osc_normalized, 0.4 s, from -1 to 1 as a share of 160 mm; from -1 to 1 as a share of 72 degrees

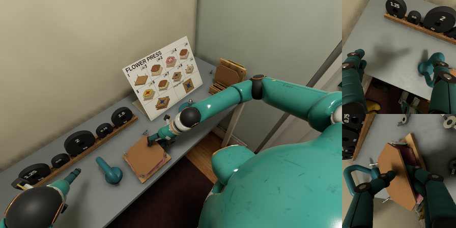R 442 99 862, 34 59 -74, -21 -72 -67, 13, tips 0 -15 145, 12 14 146, -12 14 146. L 391 429 1001, 51 27 -82, 46 -89 0, 126, tips 0 75 145, 12 -74 147, -12 -74 147. Base. Camera 99 184 1483, 55 -30 -78, -56 -83 -7

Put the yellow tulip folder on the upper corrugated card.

[0.020, -0.131, -0.047, 0.016, 0.028, -0.006, 0.79, 0.000, 0.000, 0.000, 0.000, 0.000, 0.000, 0.000, 0.000, 0.000, 0.000, 0.000, 0.000, 0.000, 0.000, 0.000, -1.00, 0.000, 0.000, 0.000, 0.000, 0.000, 0.000, 0.000, 0.000, 0.000, 0.000, 0.000, 0.000]
